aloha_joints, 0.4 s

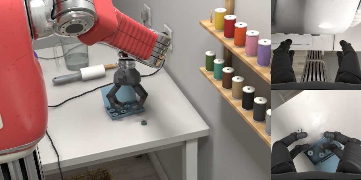R joints 38 42 -44 56 65 -89 -61, 454 -438 44, -27 13 -95, 45 89 -1, 40, tips 18 -28 132, 18 27 131, -18 27 131, -18 -27 131. L joints 68 14 -77 91 -113 97 -17, 471 -7 245, 0 0 -100, 0 -100 0, 126, tips 18 74 147, 18 -74 147, -18 -74 147, -18 74 147. Torso joints 557. Camera -876 -155 878, 85 -20 -49, -27 -96 -6
[1.179, 0.238, -1.344, 1.583, -1.964, 1.692, -0.295, 1.00, 0.018, 0.074, 0.147, 0.018, -0.074, 0.147, -0.018, -0.074, 0.147, -0.018, 0.074, 0.147, 0.663, 0.730, -0.776, 0.978, 1.140, -1.556, -1.059, 0.31, 0.018, -0.028, 0.132, 0.018, 0.027, 0.131, -0.018, 0.027, 0.131, -0.018, -0.027, 0.131, 0.557]

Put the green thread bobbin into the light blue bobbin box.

[1.180, 0.239, -1.344, 1.585, -1.964, 1.692, -0.294, 1.00, 0.018, 0.074, 0.147, 0.018, -0.074, 0.147, -0.018, -0.074, 0.147, -0.018, 0.074, 0.147, 0.457, 0.872, -0.630, 1.163, 1.266, -1.464, -0.649, 0.31, 0.018, -0.027, 0.131, 0.018, 0.028, 0.131, -0.018, 0.027, 0.131, -0.018, -0.027, 0.131, 0.557]
